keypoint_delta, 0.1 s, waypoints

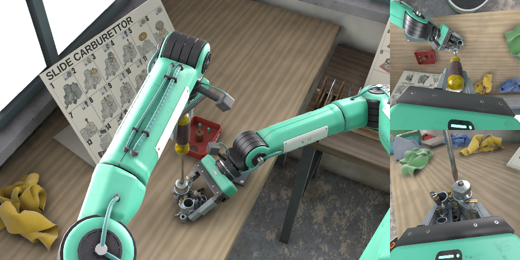R -30 1034 647, -77 47 -44, -49 0 87, 75. L -39 769 664, -8 99 6, -66 -1 -75, 31. Base. Camera 1053, -1 76 65, 100 1 0

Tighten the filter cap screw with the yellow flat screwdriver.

R500500500494502509505501492 L502499507527500503463500466 B500501500
